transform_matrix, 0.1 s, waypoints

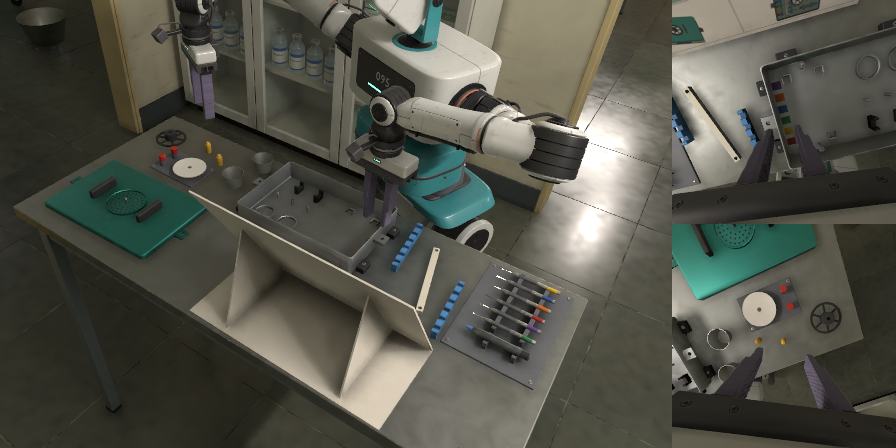R 455 -294 986, 0 0 -100, -11 -99 0, 70. L 289 200 930, 0 0 -100, 28 -96 0, 34. Base. Camera 906 901 1714, -44 -61 -66, -83 55 5
right matrix: 0.993 -0.115 0.001 0.455 -0.115 -0.993 -0.003 -0.294 0.001 0.003 -1.000 0.986; gripper: 0.070
left matrix: 0.959 0.285 0.001 0.289 0.285 -0.959 0.003 0.200 0.002 -0.003 -1.000 0.930; gripper: 0.034
base: 0.000 0.000 0.000

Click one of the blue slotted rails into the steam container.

right matrix: 0.994 -0.111 -0.001 0.456 -0.111 -0.994 0.001 -0.292 -0.001 0.000 -1.000 0.986
left matrix: 0.959 0.285 0.001 0.290 0.285 -0.959 0.002 0.200 0.002 -0.001 -1.000 0.930
base: 0.000 0.000 0.144
